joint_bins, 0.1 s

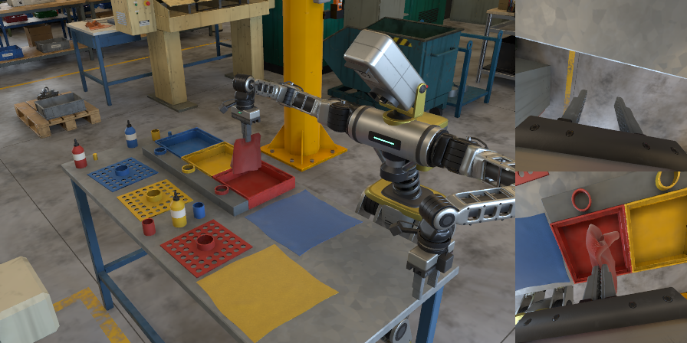R joints 98 99 -72 112 -81 114 -164, 278 -472 201, 0 0 -100, -3 -100 0, 3. L joints 112 65 -107 93 -81 92 -64, 451 368 142, 0 0 -100, -100 3 0, 51. Torso joints 374. Base. Camera 1264 751 904, -57 -67 -47, -75 66 -4

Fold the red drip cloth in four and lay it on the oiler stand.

133 131 117 125 123 122 120 11 128 128 127 129 128 127 128 117 130 128 128 128
